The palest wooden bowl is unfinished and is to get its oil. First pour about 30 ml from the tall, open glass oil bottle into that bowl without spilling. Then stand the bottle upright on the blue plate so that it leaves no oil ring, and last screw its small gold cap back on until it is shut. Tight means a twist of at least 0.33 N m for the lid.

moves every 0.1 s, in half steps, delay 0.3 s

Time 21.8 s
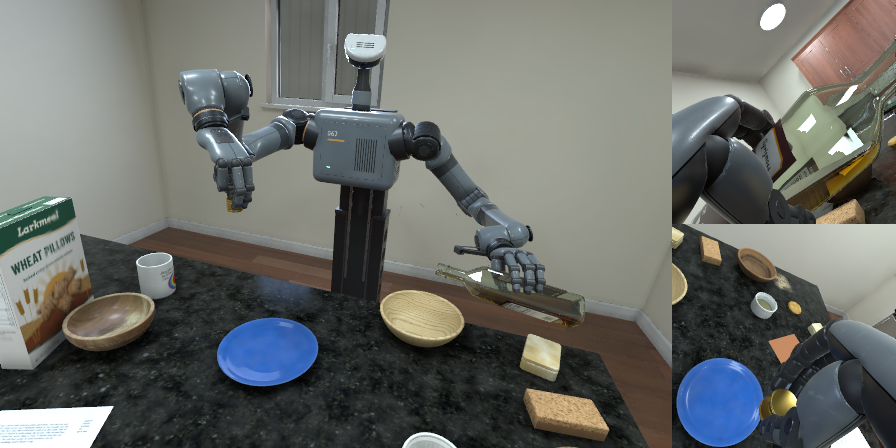C521 R455550417500600500565500424023t517525624i525564625m506565624r486543556e432546510 L602596414493559419505581559056t518490624i527419625m506418624r484417621e629587552

R480478496499496502500 Li500520497r499505499
R492490498t504533488 Li500520497r499505499
Li500520497r499505499
R499500502 Li500520497r499505500
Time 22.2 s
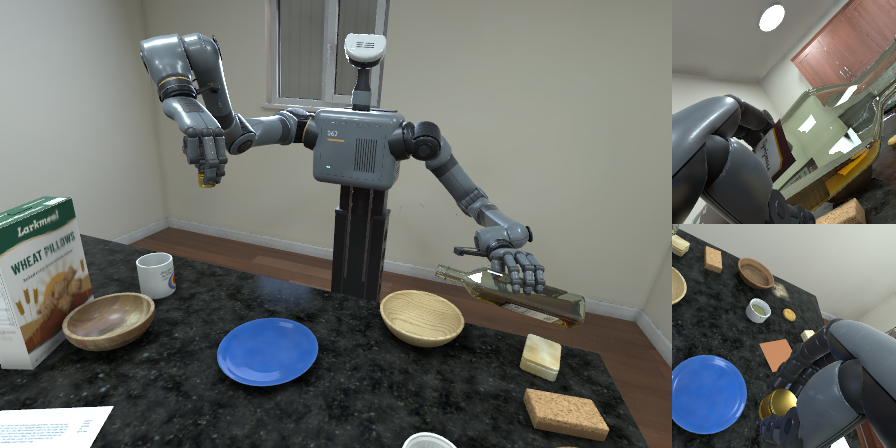C521 R447541414500600500570500428023t517525624i525564625m506565624r486543556e435534507 L602597413493559419505581559056t517490624i527419625m506418624r484417621e629587552

Li500520497r499505500
L499498502499500497500i500520497r499505500
L499502502497500494500i500520497r499505500
L498506504497500489500i500520497r499505500
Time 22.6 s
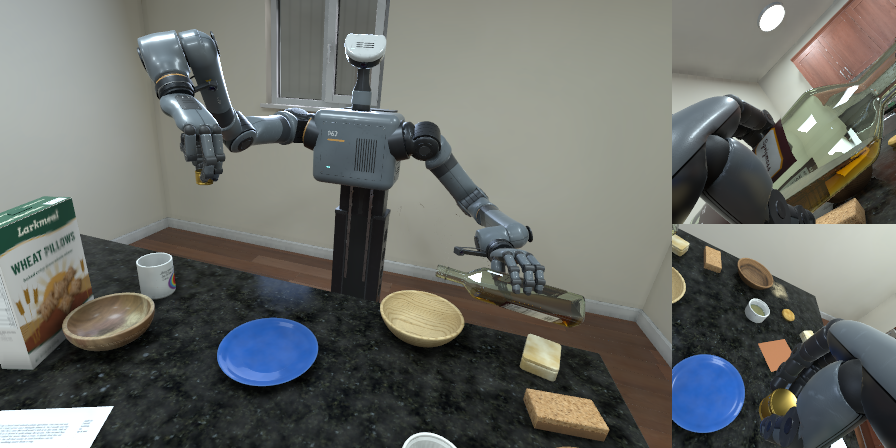C521 R446541414500600500569500428023t517525624i525564625m506565624r486543556e435533507 L602597413493559419505581559056t517490624i527419625m506418624r484417621e629587552

L498510504497500485500i500520497r499505499
L498508504495500484500i500520497r499505499
L499502502495500488500i500520497r499505499
L499496502498500492500i500520497r499505500
